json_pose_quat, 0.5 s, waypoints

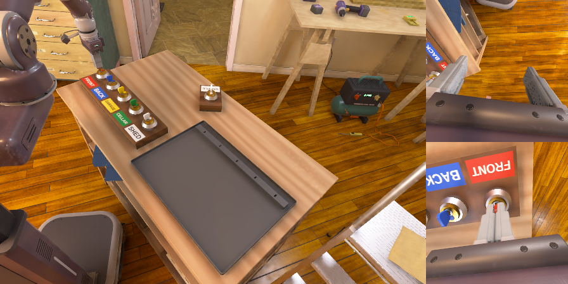R 577 -192 903, -1 0 -100, 82 58 -1, 5. L 345 59 1100, 0 0 -100, 0 100 0, 94. Base. Camera -446 -524 1555, 64 -13 -76, -12 -99 7
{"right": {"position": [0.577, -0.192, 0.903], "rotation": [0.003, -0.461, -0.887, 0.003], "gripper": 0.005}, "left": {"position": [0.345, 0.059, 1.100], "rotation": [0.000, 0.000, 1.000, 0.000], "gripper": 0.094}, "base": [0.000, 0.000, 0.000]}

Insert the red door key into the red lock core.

{"right": {"position": [0.577, -0.192, 0.886], "rotation": [0.005, -0.457, -0.890, 0.003], "gripper": 0.000}, "left": {"position": [0.346, 0.059, 1.100], "rotation": [0.000, 0.000, 1.000, 0.001]}, "base": [-0.001, 0.000, 0.000]}
